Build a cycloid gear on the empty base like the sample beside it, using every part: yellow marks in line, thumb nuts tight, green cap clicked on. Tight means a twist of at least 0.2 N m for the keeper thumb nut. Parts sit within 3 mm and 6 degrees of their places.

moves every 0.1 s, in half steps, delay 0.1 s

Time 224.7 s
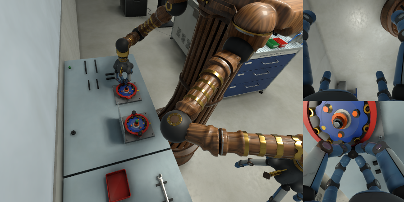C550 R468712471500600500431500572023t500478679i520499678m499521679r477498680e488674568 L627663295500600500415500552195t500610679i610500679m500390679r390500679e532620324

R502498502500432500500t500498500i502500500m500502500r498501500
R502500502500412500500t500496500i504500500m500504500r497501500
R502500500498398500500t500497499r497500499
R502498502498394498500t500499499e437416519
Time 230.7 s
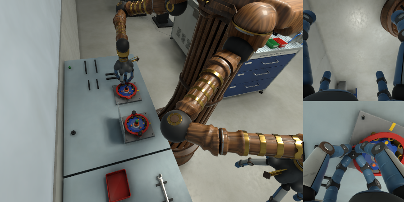C550 R469712471500600500476500403019t500481679i518499679m500520679r479500679e458633575 L627663295500600500415500552195t500610679i610500679m500390679r390500679e532620324

R496498499500598502500e534560501
R498498500500602502500
R498498500500598502500i477506486m493479487r521496488
R498498500500584502500e525538496
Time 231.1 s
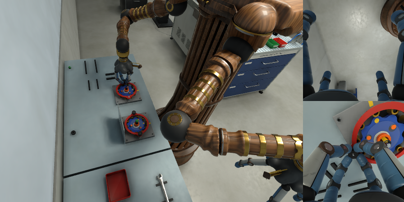C550 R469712471501600500416501446018t500481679i518495679m505519678r480503679e466646575 L627663295500600500415500552195t500610679i610500679m500390679r390500679e532620324

R498498502500570502500i478510487m490479488r521493488e494494497
R498498502500560502500e492492499
R498498502500546502500i478512487m488479488r521490489
hold
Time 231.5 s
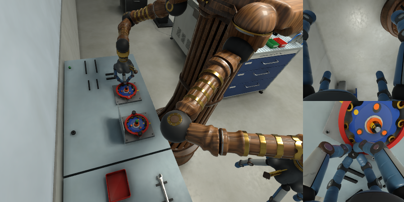C550 R469712471500600500400500493018t500481679i517494678m505519678r480505678e469650575 L627663294500600500415500552195t500610679i610500679m500390679r390500679e532620324

R498498502500506502500i479513487m487480488r521487488
R497498504i480514487r522486487
hold
R497498504500510500500i480514487m487480488r523484486
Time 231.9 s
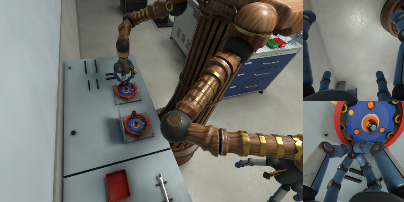C550 R469712471500600500400500499018t500481679i516496678m503519678r479505679e470652575 L627663294500600500415500552195t500610679i610500679m500390679r390500679e532620324

R497498504500532500500e490488499
R499498506500552500500e494490501
R499498506500562502500e494490501
R499498506500564502500t501517490i481513488e500500500
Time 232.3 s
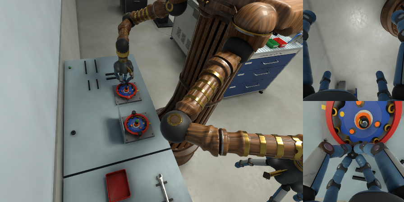C550 R468712471500600500404500526018t500481679i517498678m501519678r478503679e470651575 L627663294500600500415500552195t500610679i610500679m500390679r390500679e532620324

R501498504500558500500e498498500
R503500505500546500500t501518490i482504489m488482489e490488499
R504500503500524500500t501519489i485497491
Ri485492492m495483490r522493487
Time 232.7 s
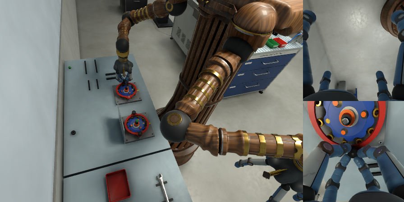C550 R468712472500600500420500560019t500479680i515511677m496518678r480496679e469650575 L627663295500600500415500552195t500610679i610500679m500390679r390500679e532620324

Ri484490491r522496487
hold
Rt500512494i490496495m497490495r514498493
R502500500500500500500t500502499i498500499m499498499r502499499
R502500498500494500500t500499500i500501500m499501500r499500500
R502500498500484502500t500499500i501500500m499501500r499499500
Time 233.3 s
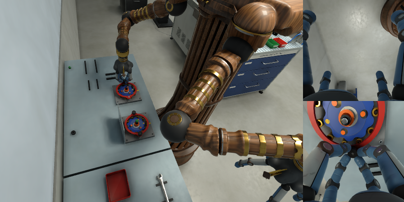C550 R468712471500600500420500559021t500478680i516510678m498519678r479497679e468649575 L627663295500600500415500552195t500610679i610500679m500390679r390500679e532620324

R502500500500470502500t500498499i502499499m499501499r499499499e480474499
R502500502500448500500t500497499i503499499m499502499r498499499
R502500502500432498500t500495500i508496501m501506500r495501500
R502500500500426498500t500497500i510495502m503507501r495502500e464444497
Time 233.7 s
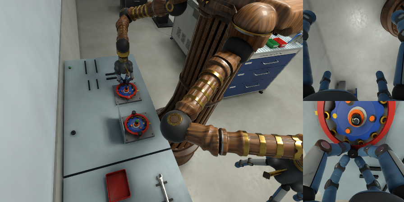C550 R468712471499600501405499532026t500475679i519510677m496521678r477496679e464644575 L627663295500600500415500552195t500610679i610500679m500390679r390500679e532620324

R502500500498436500500i506493502m503504501r498503500
R500500502498466500500i503494501
Rt500500499
R502498502500500500500i500498500
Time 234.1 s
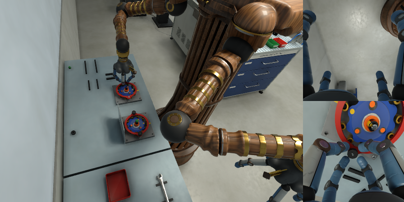C550 R468712471500600500400500496033t500474679i526502679m499526679r473499679e459634575 L627663295500600500415500552195t500610679i610500679m500390679r390500679e532620324

hold
Rt500504500i496499500m501496500r504500500
Ri495499500
R502500502500502500500t500504500m500495500r505500500
Rt500504500i495500500m500495500r505500500
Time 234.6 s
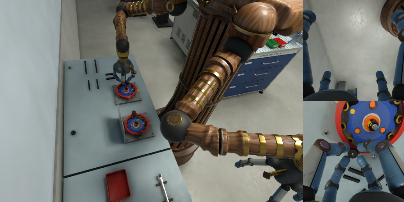C550 R468712471500600500400500496028t500477679i524500679m500524679r476500679e459634575 L627663295500600500415500552195t500610679i610500679m500390679r390500679e532620324

R500500502500504500500t500499500i495500500m500495500r505500500
R500500502500506500500t500499500i495500500m500495500r500501500
R502500502500508500500t500507497i491500495m500492496r509500495
R502500500500516500500t500516493i480501488m500481488r521500488
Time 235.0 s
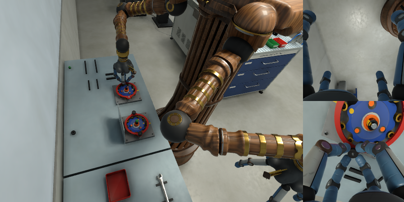C550 R468712471500600500400500499023t500477679i520499680m500520680r478500680e459635575 L627663295500600500415500552195t500610679i610500679m500390679r390500679e532620324

R502500500500528500500t500520489i473501482m500474482r528500483
R502498502500544502500t500515492i479501487m500479487r523500487
R502498502500554502500t500516491i476502485m498476485r525498485e520536501
R500498500500550500500t500518489i472504482m496473482r526496483
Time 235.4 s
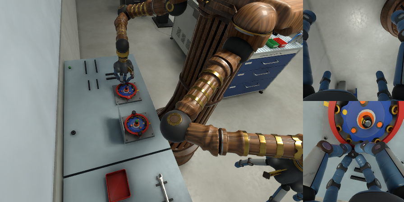C550 R468712471500600500402500520019t500480678i519498679m503518678r481502678e462640575 L627663295500600500415500552195t500610679i610500679m500390679r390500679e532620324

R500498500500538500500t500521487i469506479m493471480r528494481
R500498500500520502500i470508480r529492481
Ri472510481m491472481r529490481
Ri472511481r529488481
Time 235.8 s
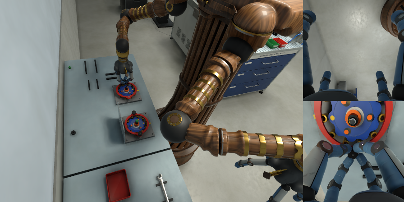C550 R468712471500600500411500546017t500480678i517494678m505517677r481506678e466646575 L627663295500600500415500552195t500610679i610500679m500390679r390500679e532620324

hold
Ri472513481m489472481r529486481
R502498502500502500500
R502498502500520500500i472514481m488472481r530485480
R502498502500542500500
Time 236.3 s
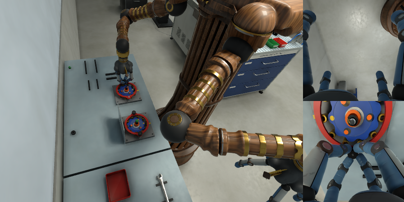C550 R468712471500600500414500551017t500480678i517495678m505517677r481506678e466647575 L627663295500600500415500552195t500610679i610500679m500390679r390500679e532620324

R502496502500548500500i473516481m487472481r530483480e523534497
R502498502500542502500t501521487i473510482m486473482r530482480
R504498501500528502500
Rt501522486i474508482m484474482r530480479
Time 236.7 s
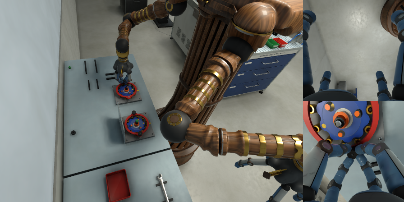C550 R468712471500600500430500572017t500480678i517501678m506517677r481507678e470652575 L627663295500600500415500552195t500610679i610500679m500390679r390500679e532620324

Rt501522487i474509482
Rt501522486m483474482r530479479
Rt501519489i477507485m485478485r529486481
Rt500508496i490504495m496490495r512496494
R502498500500504500500t500499500i501500500m500501500r499500500
hold
R502498502500504500500t500498500i501501500m498501500r498498500
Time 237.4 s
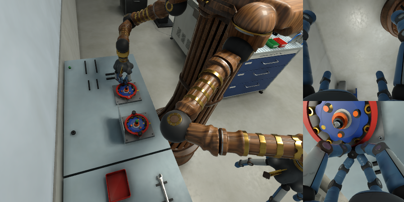C550 R468712471500600500432500573019t500479678i519501678m507518678r480508678e471653575 L627663295500600500415500552195t500610679i610500679m500390679r390500679e532620324

Rt500498500i502501500m498502500r498498500
Rt500496500i505501500m498505500r495497500
R502496502t500495500i507500500m496507500r494495500
R502494500t500497500i506499500m495507500r496495500
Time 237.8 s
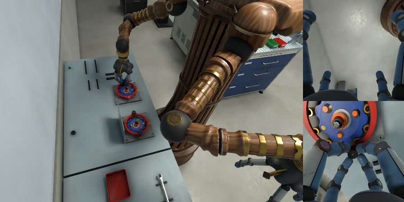C550 R468712471500600500433500574025t500476679i521501678m506521678r477507678e471653575 L627663295500600500415500552195t500610679i610500679m500390679r390500679e532620324

R502478500500498500500m496504501r498496500
R498460498500494500500e466462495
R485456476500476500500r500498500e429428475
R469464447500454500500e415428445
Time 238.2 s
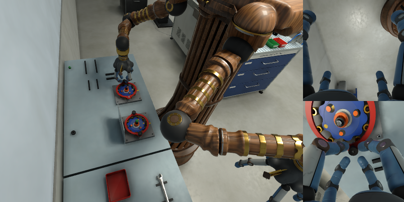C550 R468706470500600500430500571035t500473679i527500678m501527679r473501678e463645572 L627663295500600500415500552195t500610679i610500679m500390679r390500679e532620324

R454476425500434500500e420444426
R448488414500420500500e426448414
R448496412498412500500e435448416
R451498418498408500500e447452418
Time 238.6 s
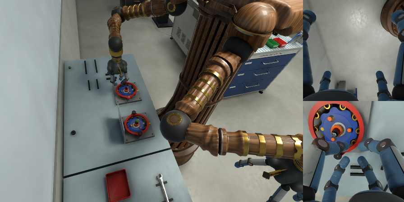C550 R459702456500600501406499534035t500473679i527500678m500527679r473500678e450636559 L627663294500600500415500552195t500610679i610500679m500390679r390500679e532620324

R456498427498412500500e457454423
R461498436498418500500e471476435
R462498442498420500500e480488441
R464500440498418500500e479478438
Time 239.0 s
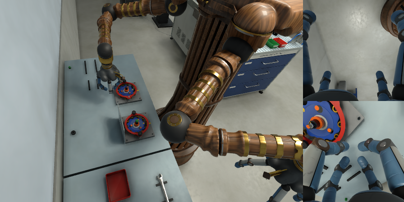C550 R448702439500600501405500468035t500473679i527500678m500527679r473500678e440626542 L627663294500600500415500552195t500610679i610500679m500390679r390500679e532620324

R461500438498414502500e477466434
R461498436498412502500e482470433
R461498436498414502500e485472433
R463498438498416500500e488472432
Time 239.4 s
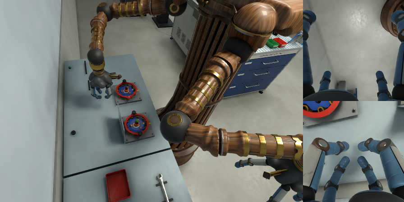C550 R440702424500600501444501417035t500473679i527500678m500527679r473500678e436620528 L627663294500600500415500552195t500610679i610500679m500390679r390500679e532620324

R462498440500416500500e491478434
R461498438498416502500e494480428
R463498436498418502500
R461498436498422502500
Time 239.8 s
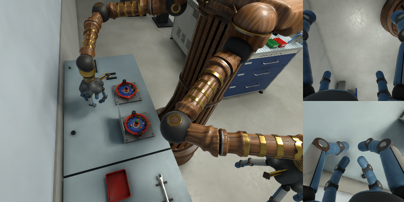C550 R431702410501600501506501400035t500473679i527500678m500527679r473500678e433615513 L627663294500600500415500552195t500610679i610500679m500390679r390500679e532620324

R459498433498424502500
R457498431498424502500e508488418
R454498427498426502500e513488413
R451496422498430502500e520498404
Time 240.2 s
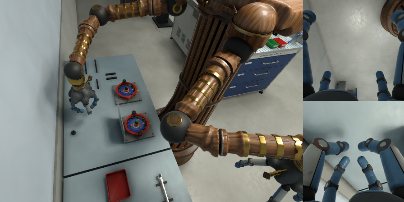C550 R422702395501600501561500421035t500473679i527500678m500527679r473500678e434612496 L627663294500600500415500552195t500610679i610500679m500390679r390500679e532620324

R451500420500444502500e529502397
R453504420499466504500e536502390
R458512429497482504500
R468528453497492504500
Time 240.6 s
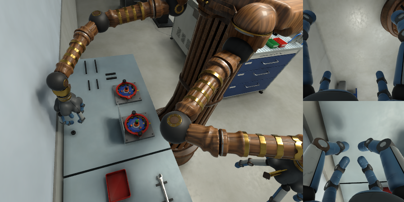C550 R410703376501600501588500452035t500473679i527500678m500527679r473500678e440611474 L627663294500600500415500552195t500610679i610500679m500390679r390500679e532620324

R483534475
R493520493
hold
hold
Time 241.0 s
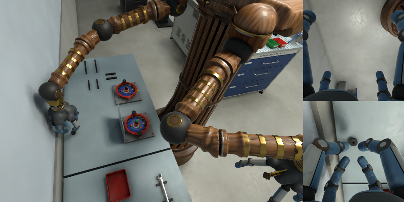C550 R406708369500600501590500456035t500473679i527500678m500527679r473500678e445615463 L627663294500600500415500552195t500610679i610500679m500390679r390500679e532620324

hold
hold
hold
R504498503
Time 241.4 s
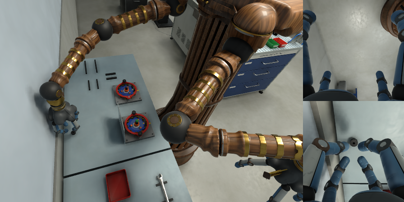C550 R405708369500600500590500455035t500473679i527500678m500527679r473500678e445615464 L627663294500600500415500552195t500610679i610500679m500390679r390500679e532620324

hold
hold
R501520504
R501542504
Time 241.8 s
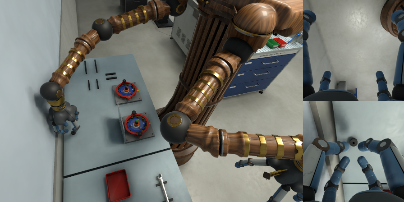C550 R406708369499600500589501455035t500473679i527500678m500527679r473500678e445615464 L627663294500600500415500552195t500610679i610500679m500390679r390500679e532620324

R504554503500498500500
R502552502
R501544504
R501530504e517516480
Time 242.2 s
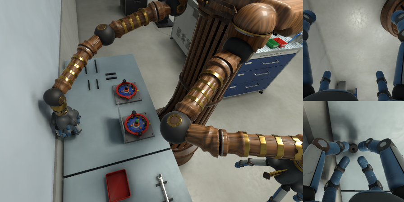C550 R406719369500600501590500456035t500473679i527500678m500527679r473500678e448621461 L627663294500600500415500552195t500610679i610500679m500390679r390500679e532620324

R501514504e512506484
Re508502487
hold
hold
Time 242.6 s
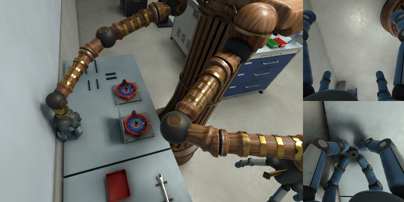C550 R406724369500600500590501456035t500473679i527500678m500527679r473500678e449623460 L627663294500600500415500552195t500610679i610500679m500390679r390500679e532620324

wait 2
Rt500505500i496500500m500495500r504500500
hold
Rt500505500i496500500m500495500
R501498504500502500500t500505500i496500500m500495500r504500500
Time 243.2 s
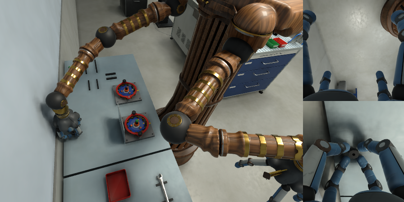C550 R406723369500600500590501456028t500476679i525500679m500524679r475500678e449623460 L627663294500600500415500552195t500610679i610500679m500390679r390500679e532620324

Rt500505500i496500500m500495500r504500500
Rt500499500i496500500m500499499r504500500
Rt500499499i495500500r499500500
R502496502t500505498i496500498m500493497r504500498
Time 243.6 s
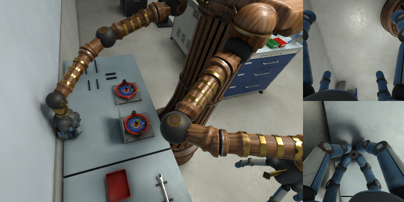C550 R406723369500600500589501455023t500479680i521500679m500522680r478500679e449623460 L627663294500600500415500552195t500610679i610500679m500390679r390500679e532620324

R503478505498502500500t500510496i490500494m500487494r510500494
R505456507t500510496i490500493m500486494r512500494
R512430514500500500500i489499494m500486493r512500494
R523414524500496500500t500510495i489499494m500485493r513500494e469456532
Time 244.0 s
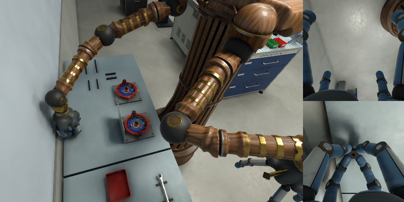C550 R406717369499600500589500455020t500481679i519501678m500520679r479500678e445619465 L627663294500600500415500552195t500610679i610500679m500390679r390500679e532620324

R541416538500480498500i488499494m500484492r514501493e464452553
R557428553500462498500t500512494i487500493m500483491r515501492
R571444567500446498500i486500493m500482491
R582458577502434498500m500482490e473476577
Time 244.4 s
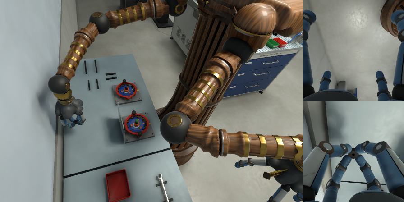C550 R414702376499600499595501468020t500481679i519500678m500520679r480500678e439611477 L627663294500600500415500552195t500610679i610500679m500390679r390500679e532620324

R589472582502422498500e478480580
R595484587503412496500e483486574
R596494589503406496500e488490571
R595498587503404496500e491488563
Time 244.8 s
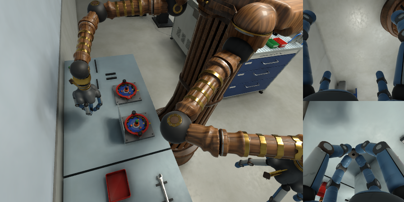C550 R433695393498600499597502525019t500481679i519500678m500520679r480500678e433605497 L627663294500600500415500552195t500610679i610500679m500390679r390500679e532620324

R593500586503404496500e494486556
R595502587503406496500e496486552
R596504589502408498500
R596508589502410498500
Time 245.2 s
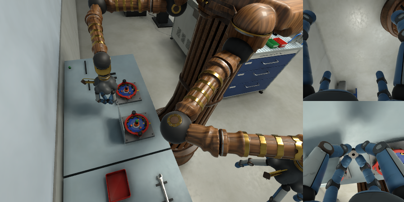C550 R454695412499600499556501583019t500481679i519500678m500520679r480500678e431602512 L627663294500600500415500552195t500610679i610500679m500390679r390500679e532620324

R593516586502420498500
R585524579502432498500e502500527
R570532563503448496500e502506512
R545540541503466496500t500512493i487500493m501481489r514499493e501516504
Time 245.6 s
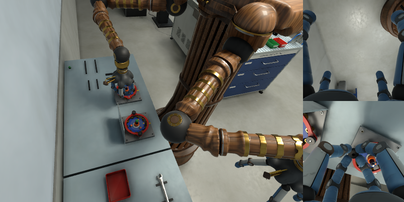C550 R474699430499600499499501600019t500481679i519500678m500520679r480500678e432600521 L627663295500600500415500552195t500610679i610500679m500390679r390500679e532620324

R523534522500482498500
R509514509500492500500
hold
R502500502500500498500
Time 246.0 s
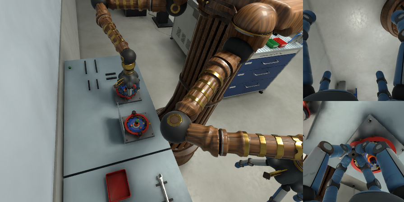C550 R480705435499600500482500598019t500481679i519500678m501520679r480500678e432603522 L627663294500600500415500552195t500610679i610500679m500390679r390500679e532620324

R502500502
hold
R500502502t500513493i488501493r513500493
R500510500
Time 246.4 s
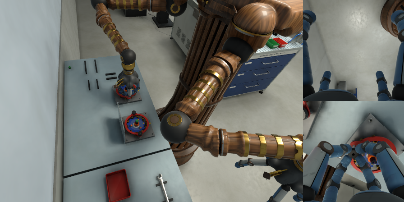C550 R480706435500600500482500598019t500481679i519500678m501520679r480500678e432603522 L627663294500600500415500552195t500610679i610500679m500390679r390500679e532620324

R500516500
R500516502
R501516504
R501518504
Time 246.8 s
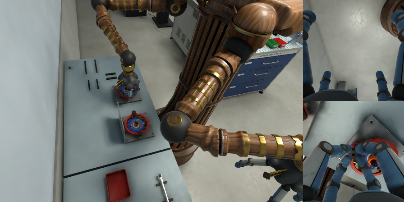C550 R480708435500600500482500598019t500481679i520500678m501520679r480500678e432605521 L627663294500600500415500552195t500610679i610500679m500390679r390500679e532620324

R502514502
R500506502
Ri488501495m500480489r512499494
hold
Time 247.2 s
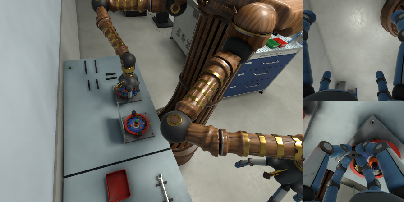C550 R480711435500600500482500598019t500481679i520500678m501520679r480500678e432607521 L627663294500600500415500552195t500610679i610500679m500390679r390500679e532620324

hold
R500502502500526502500
R500502502500554502500
R500502502500576500500
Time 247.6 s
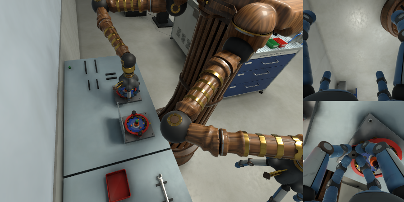C550 R480711435499600500495500600019t500481679i519500678m501520679r480500678e432608521 L627663294500600500415500552195t500610679i610500679m500390679r390500679e532620324

R500502502500592500500
R502502502498598500500
R502502502498600500500
R502502502500602500500
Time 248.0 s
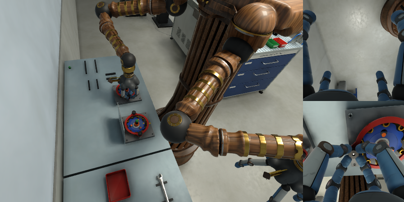C550 R480711435500600500559500580019t500481679i520500678m501520679r480500678e435618526 L627663294500600500415500552195t500610679i610500679m500390679r390500679e532620324

R502502500500604500500
R502502500500604502500
R502502502500604502500
R502502500500604500500
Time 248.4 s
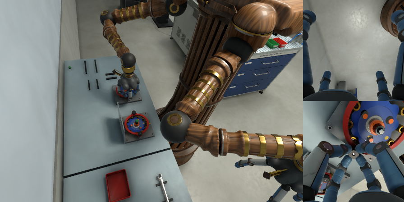C550 R480711435500600500599500515019t500481679i520500678m501520679r480500678e439632531 L627663295500600500415500552195t500610679i610500679m500390679r390500679e532620324

R500502500500604500500
R500502500500606500500t501513493i488502494m500479488r511499495
R502502500500606502500
R502502500500606502500t501514493
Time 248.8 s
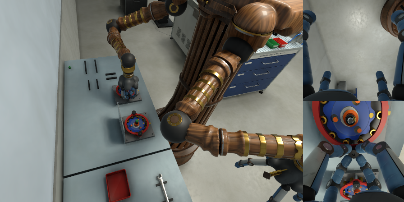C550 R480711435500600500580500440019t500481679i520500679m502520679r481500678e447647534 L627663295500600500415500552195t500610679i610500679m500390679r390500679e532620324

R500502500500606500500t501514492
R500502500500608500500t501514492m499480488
R502502500500610502500t501514492
R502502500500610502500t501514492e562568493
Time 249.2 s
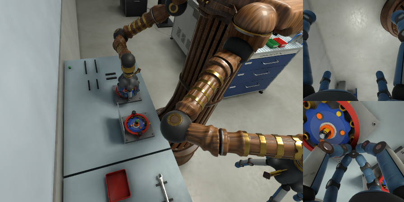C550 R480711435501600500512500401019t500481679i520500679m501519678r480500678e458663534 L627663295500600500415500552195t500610679i610500679m500390679r390500679e532620324

R500502500500608502500t501514492i489502494
R500502500500606502500t501514492e559556486
R500502502500602502500t501515492e534532491
R500502502500598502500t501515492e508510497
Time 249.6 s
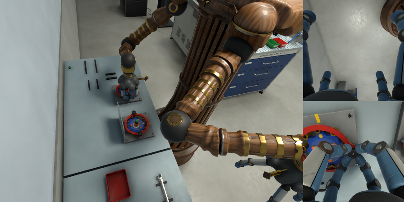C550 R480711435500600500436500423019t500480679i519500678m501519678r480500678e472677532 L627663295500600500415500552195t500610679i610500679m500390679r390500679e532620324

R500502500500596502500t501515492e500502498
R500502502498594500500t501515492e498498500
R500502502498596500500t501515492e498498502
R500502502500596500500t501514492e498498500
